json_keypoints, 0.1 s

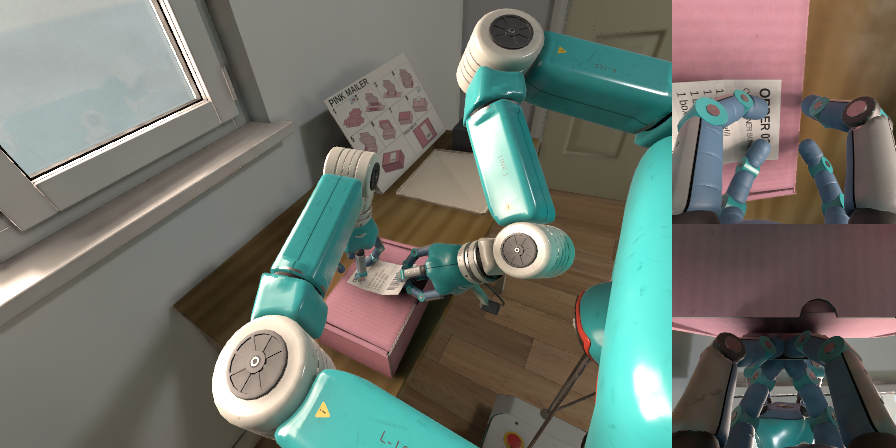R 404 16 833, 81 6 -59, 36 74 57, 2, tips 0 -9 121, 8 0 121, 0 7 121, -7 0 121. L 509 25 824, 16 1 -99, 64 76 12, 38, tips 0 26 124, 25 0 122, 0 -25 122, -26 0 123. Base. Camera 205 341 1273, 57 -55 -61, -78 -59 -20
{"right": {"points": [306.5, 8.9, 903.5, 399.5, 8.1, 826.8, 407.5, 24.6, 839.6], "thumb": [0.0, -8.8, 120.9], "index": [7.8, 0.0, 121.4], "middle": [0.0, 6.9, 120.9], "ring": [-6.7, 0.0, 120.9]}, "left": {"points": [489.4, 23.0, 942.7, 527.4, 46.8, 827.7, 490.6, 2.7, 821.0], "thumb": [0.0, 26.3, 123.6], "index": [24.9, 0.0, 121.9], "middle": [0.0, -24.9, 121.9], "ring": [-26.1, 0.0, 122.9]}, "base": [0.0, 0.0, 0.000]}

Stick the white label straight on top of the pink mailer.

{"right": {"points": [307.4, 8.8, 903.6, 399.9, 7.3, 826.3, 408.6, 25.2, 840.2], "thumb": [0.0, -10.4, 120.9], "index": [9.3, 0.0, 121.4], "middle": [0.0, 8.4, 120.9], "ring": [-8.3, 0.0, 120.9]}, "left": {"points": [490.1, 23.3, 934.4, 529.4, 48.8, 819.7, 490.6, 2.1, 812.4], "thumb": [0.0, 26.5, 123.6], "index": [28.4, 0.0, 124.3], "middle": [0.0, -27.6, 124.3], "ring": [-26.9, 0.0, 123.3]}}
